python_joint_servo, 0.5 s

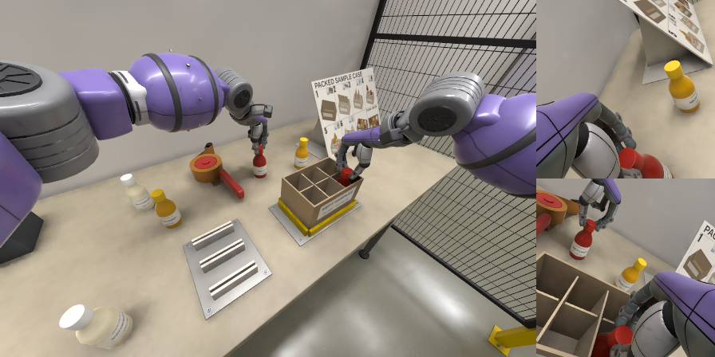R joints 89 69 -48 118 68 -75 31, 511 -259 133, 0 0 -100, 97 25 0, 18, tips 16 29 124, 24 62 125, 6 62 125, -10 42 56. L joints 130 8 -107 59 89 -49 30, 680 -46 116, 0 0 -100, -90 44 0, 21, tips 15 -26 124, 24 -62 125, 6 -63 125, -10 -41 66. Torso joints 392. Base. Head -7 41. Camera 182 -11 419, 75 -10 -66, -13 -99 0
right.servo_j([1.558, 1.197, -0.832, 2.067, 1.194, -1.312, 0.538])
right.gripper.move(0.018)
right.move_thumb(0.016, 0.029, 0.124)
right.move_index(0.024, 0.062, 0.125)
right.move_middle(0.006, 0.062, 0.125)
right.move_ring(-0.010, 0.042, 0.056)
left.servo_j([2.263, 0.142, -1.868, 1.034, 1.560, -0.853, 0.527])
left.gripper.move(0.021)
left.move_thumb(0.015, -0.026, 0.124)
left.move_index(0.024, -0.062, 0.125)
left.move_middle(0.006, -0.063, 0.125)
left.move_ring(-0.010, -0.041, 0.066)
torso.move(0.392)
base.move(0.000, 0.000, 0.000)
head.move(-0.129, 0.720)

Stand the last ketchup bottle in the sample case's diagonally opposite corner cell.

right.servo_j([1.545, 1.201, -0.836, 2.070, 1.184, -1.298, 0.541])
right.gripper.move(0.003)
right.move_thumb(0.018, 0.056, 0.114)
right.move_index(0.022, 0.049, 0.120)
right.move_middle(0.005, 0.049, 0.119)
right.move_ring(-0.010, 0.043, 0.056)
left.gripper.move(0.004)
left.move_thumb(0.017, -0.050, 0.117)
left.move_index(0.022, -0.050, 0.122)
left.move_middle(0.005, -0.054, 0.121)
left.move_ring(-0.010, -0.041, 0.060)
